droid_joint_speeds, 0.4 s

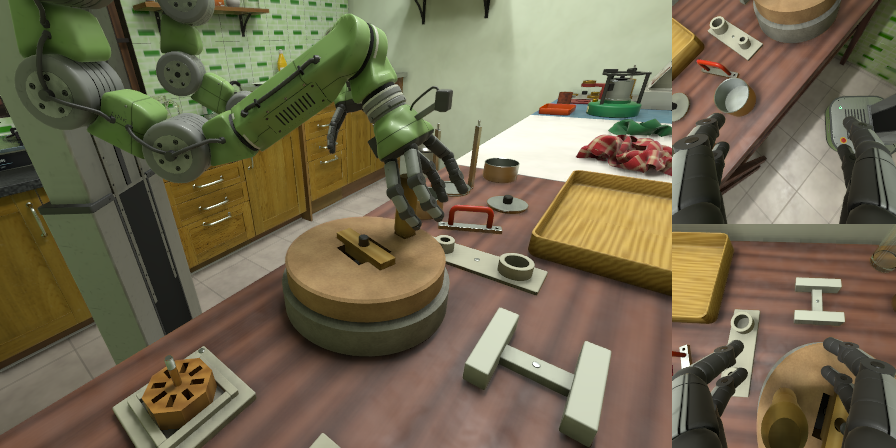R joints -2 -14 59 76 124 111 -96, 589 -264 157, 48 -31 -82, -55 -83 0, 89, tips 18 -53 147, 18 52 147, -18 53 147, -18 -53 146. L joints 11 -17 59 81 153 154 120, 480 135 158, 14 -54 -83, -99 -1 -16, 126, tips 18 74 147, 18 -74 147, -18 -74 147, -18 74 147. Torso joints 799. Base. Camera 463 -733 366, -6 89 -45, 100 4 -5

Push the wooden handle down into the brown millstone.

[-0.33, -0.53, 0.56, 0.33, -0.57, 0.67, -0.27, 0.29, 0.000, 0.000, 0.000, 0.000, 0.000, 0.000, 0.000, 0.000, 0.000, 0.000, 0.000, 0.000, -0.01, 0.02, -0.02, -0.01, 0.01, -0.01, 0.01, 0.00, 0.000, 0.000, 0.000, 0.000, 0.000, 0.000, 0.000, 0.000, 0.000, 0.000, 0.000, 0.000, 0.001, 0.000, 0.000, 0.000]
